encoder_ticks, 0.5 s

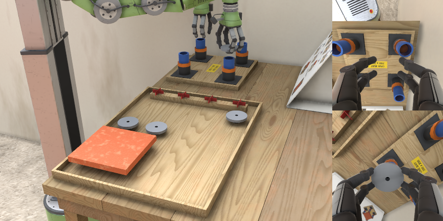R joints -17 53 29 22 133 130 26, 663 -14 971, 0 0 -100, -55 84 0, 57, tips 19 -36 146, 18 36 147, -18 36 147, -18 -37 146. L joints 0 3 79 34 114 155 4, 549 204 968, 1 0 -100, 35 94 0, 49, tips 18 32 146, 18 -33 146, -18 -33 146, -18 33 147. Torso joints 689. Base. Camera 582 -1630 1515, -11 88 -46, 99 10 -5
1860,2649,2374,2298,3566,3526,2347,57,19,-36,146,18,36,147,-18,36,147,-18,-37,146,2044,2082,2947,2430,3342,3811,2091,49,18,32,146,18,-33,146,-18,-33,146,-18,33,147,689,0,0,2048

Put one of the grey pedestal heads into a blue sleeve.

1857,2647,2377,2299,3563,3528,2349,42,18,-19,143,18,12,141,-18,12,141,-18,-12,141,2047,2079,2951,2431,3342,3811,2088,49,18,32,146,18,-33,146,-18,-33,146,-18,32,147,689,-4,1,2063
